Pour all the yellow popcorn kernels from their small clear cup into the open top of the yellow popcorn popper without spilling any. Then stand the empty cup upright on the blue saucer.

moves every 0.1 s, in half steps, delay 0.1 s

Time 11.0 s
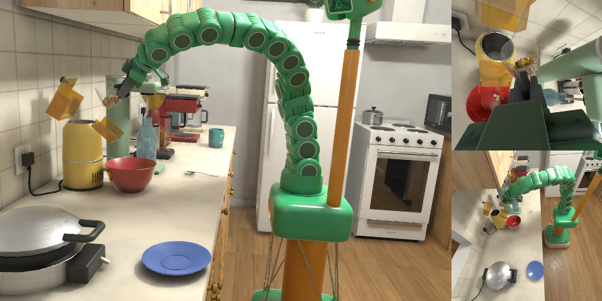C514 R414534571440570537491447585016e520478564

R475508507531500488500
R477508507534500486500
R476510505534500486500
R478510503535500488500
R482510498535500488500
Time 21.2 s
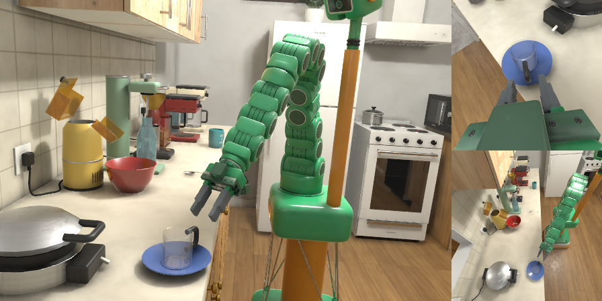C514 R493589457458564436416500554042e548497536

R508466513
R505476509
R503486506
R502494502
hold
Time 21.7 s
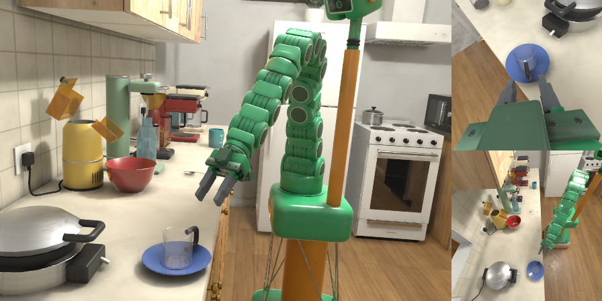C514 R495582459458565436416500555042e550491542

hold
hold
hold
hold
hold
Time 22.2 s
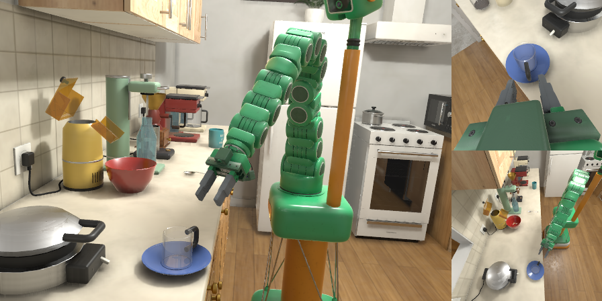C514 R495582459458565436416500555042e551491542

hold
hold
hold
hold
hold
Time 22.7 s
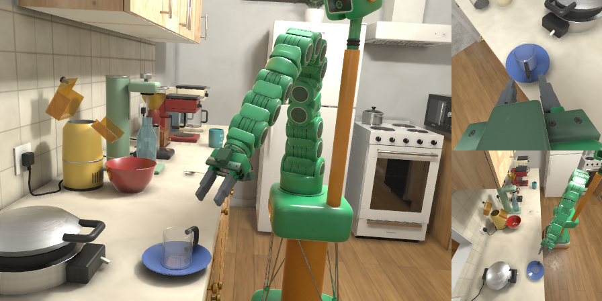C514 R495582459458565436416500555042e551491542

done
